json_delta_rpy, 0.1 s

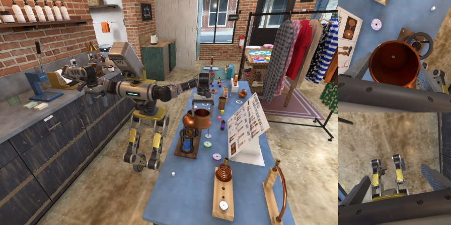R 315 -134 281, 0 0 -100, 0 -100 0, 110. L 208 511 242, 23 5 -97, 22 -98 1, 91. Base. Camera 1028 622 751, -80 -31 -51, -34 94 -4

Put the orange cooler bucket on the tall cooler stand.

{"left": {"position": {"x": 4.0, "y": -4.7, "z": 0.1}, "rotation": {"roll": 0.3, "pitch": 0.1, "yaw": 0.0}, "grip": 0.74}}
